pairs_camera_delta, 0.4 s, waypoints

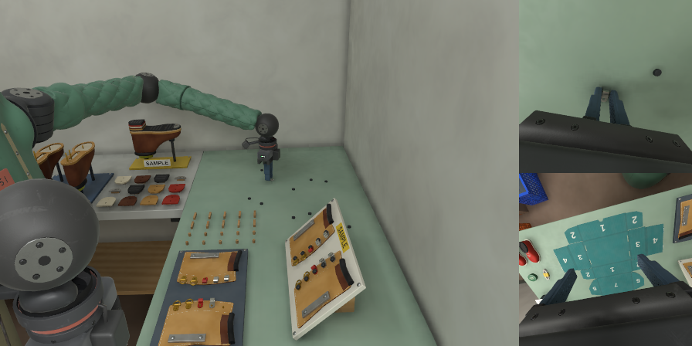R -166 236 413, 4 90 43, 1 -43 90, 110. L 36 12 1581, 4 90 43, 34 -42 84, 15. Base. Camera 707, -4 -90 -43

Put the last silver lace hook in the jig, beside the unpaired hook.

R: position x=+0 y=+1 z=-1 rotation rx=+0.0 ry=+0.0 rz=+0.0 | L: position x=+0 y=+0 z=-1 rotation rx=-0.1 ry=+0.7 rz=+0.1 grip=-15 | base forward=+0 left=+0 turn_left=+0.0
